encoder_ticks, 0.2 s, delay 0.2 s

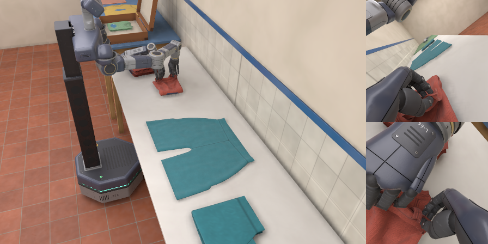R joints -9 84 -92 35 96 -76 -47, 564 57 65, 0 -44 -90, 0 90 -44, 2, tips 17 41 123, 21 58 125, 4 58 125, -13 53 122, -28 55 110. L joints 43 35 -56 86 89 -84 -70, 445 57 67, -1 -44 -90, 1 90 -44, 0, tips 15 -42 123, 22 -56 125, 4 -57 125, -12 -52 122, -28 -54 110. Torso joints 542. Base. Camera -56 -1881 1226, 27 74 -62, 94 -33 1
1941,3007,1000,2450,3143,1183,1518,2,17,41,123,21,58,125,4,58,125,-13,53,122,-28,55,110,2541,2446,1412,3024,3064,1090,1254,0,15,-42,123,22,-56,125,4,-57,125,-12,-52,122,-28,-54,110,542,0,0,2048

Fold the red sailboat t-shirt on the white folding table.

1919,2999,1000,2418,3141,1180,1514,0,17,52,118,21,50,122,4,53,123,-13,53,122,-28,56,110,2548,2436,1413,3013,3066,1087,1233,0,16,-53,118,21,-49,122,5,-53,123,-12,-52,121,-28,-55,110,542,0,0,2048
